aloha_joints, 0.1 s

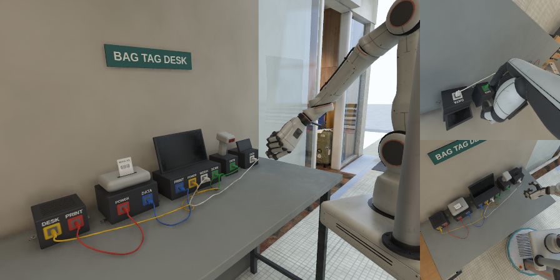R joints 0 -1 133 -100 -51 -34, 573 155 1001, 84 41 -34, -53 51 -68, 36, tips 22 26 167, 22 105 166, 9 62 105, -14 57 93, -31 56 84. Torso joints 499. Base. Camera -395 680 1268, 95 -23 -20, -24 -97 -5
[0.007, -0.018, 2.321, -1.744, -0.890, -0.600, 0.26, 0.022, 0.026, 0.167, 0.022, 0.105, 0.166, 0.009, 0.062, 0.105, -0.014, 0.057, 0.093, -0.031, 0.056, 0.084, 0.499, 0.000, 0.000, 0.000]

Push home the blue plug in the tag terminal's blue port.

[-0.097, -0.070, 2.377, -1.680, -0.724, -0.397, 0.21, 0.022, 0.030, 0.158, 0.024, 0.095, 0.157, 0.009, 0.062, 0.105, -0.014, 0.057, 0.094, -0.030, 0.056, 0.085, 0.499, 0.000, 0.000, 0.000]
